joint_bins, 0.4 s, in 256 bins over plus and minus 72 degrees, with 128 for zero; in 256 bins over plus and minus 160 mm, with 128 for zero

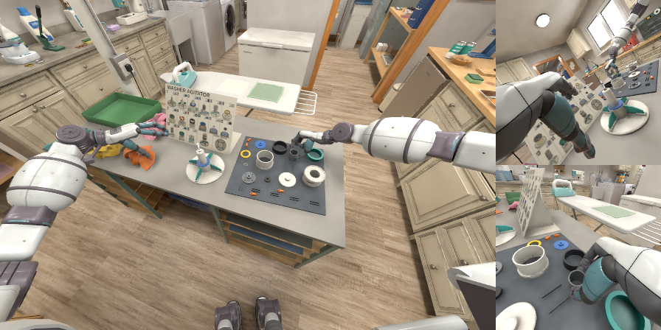R joints 85 64 -100 90 112 -22 -2, 698 -316 59, -11 44 -89, 97 26 0, 21, tips 21 29 153, 23 86 155, 9 54 82. L joints 40 46 -14 79 117 -69 -75, 717 345 174, 22 -55 -80, -31 74 -60, 119, tips 21 14 152, 30 -130 154, 6 -130 154. Torso joints 532. Base. Head -6 52. Camera 149 -8 701, 61 -7 -79, -11 -99 0

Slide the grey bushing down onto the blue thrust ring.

141 126 119 137 110 129 154 13 128 128 128 128 128 128 128 129 126 128 128 128 127 128 128 128 255 128 128 128 128 128 128 128 128 128 129 128 128 128 128 128
